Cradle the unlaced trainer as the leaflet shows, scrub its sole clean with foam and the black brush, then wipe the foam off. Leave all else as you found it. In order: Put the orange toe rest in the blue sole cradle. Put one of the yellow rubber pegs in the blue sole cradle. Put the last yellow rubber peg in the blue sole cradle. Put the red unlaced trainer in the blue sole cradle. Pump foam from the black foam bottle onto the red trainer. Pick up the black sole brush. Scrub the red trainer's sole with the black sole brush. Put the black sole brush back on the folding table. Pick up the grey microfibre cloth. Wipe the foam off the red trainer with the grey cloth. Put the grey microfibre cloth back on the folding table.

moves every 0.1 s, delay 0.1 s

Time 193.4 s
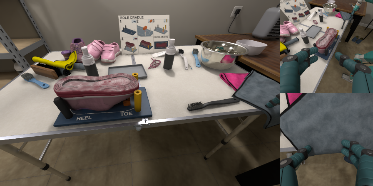C541 R623567310498598521599500511072t500455646i512544647m488544647e623512223 L415504282569557544553502415040t500529646i512472647m488472646e367496186 E494541

hold
hold
hold
hold
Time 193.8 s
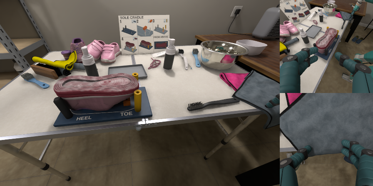C541 R623567310498598521599500512072t500455646i512544647m488544647e623512223 L415504282569557544553502415040t500529646i512472647m488472646e367496186 E494541

R500503500
R500505500
R500500500
hold
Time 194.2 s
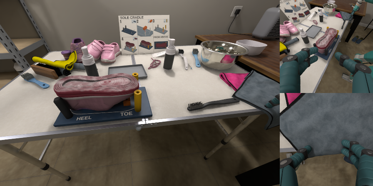C541 R623568310498598521599499511072t500455646i512544647m488544646e623512223 L415504282569557544553502415040t500529646i512472647m488472646e367496186 E494541

hold
hold
hold
hold
